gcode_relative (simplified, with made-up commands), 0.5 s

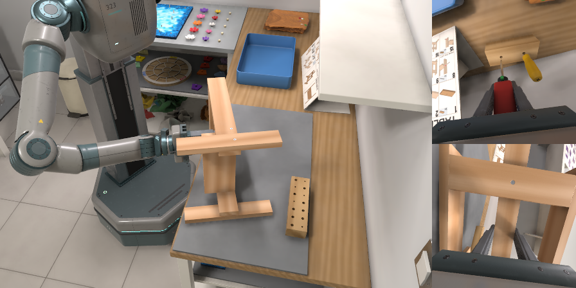R 589 -15 958, 65 76 0, -4 4 100, 50. L 425 987 995, 52 23 -82, -40 92 0, 42. Base. Camera 1178 -664 1818, -49 51 -71, 73 68 -1

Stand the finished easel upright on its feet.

T1 G91 G1 X0.0 Y0.0 Z0.0 A0.0 B0.0 C0.0 S39.5
T2 G91 G1 X-0.9 Y-0.2 Z-54.2 A-0.4 B0.4 C-0.5 S31.6
